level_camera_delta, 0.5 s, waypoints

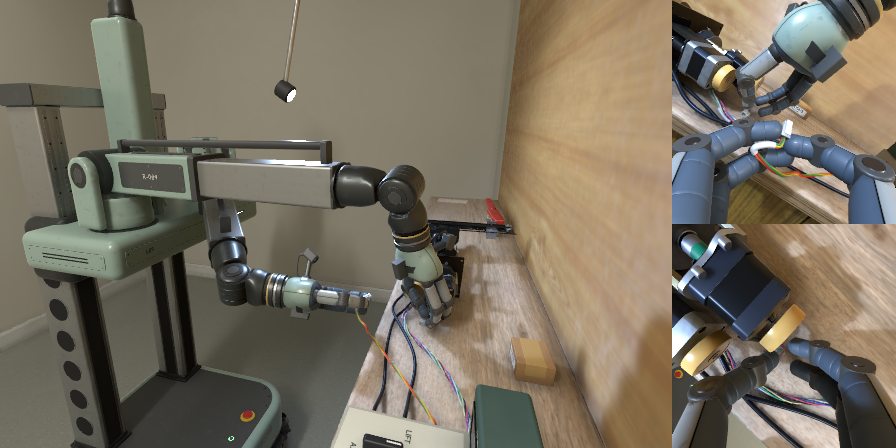R 165 337 607, 27 95 15, 50 -1 -87, 9, tips 0 -13 145, 12 12 147, -12 13 147. L 56 308 587, 98 8 -16, -10 -48 -87, 0, tips 0 8 129, 12 -9 132, -12 1 129. Camera 1224, 0 27 96, 100 0 0

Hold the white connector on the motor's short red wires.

R502506507500499500501t500500500i500500500m500500500 Lt500493496i500509496m500502498
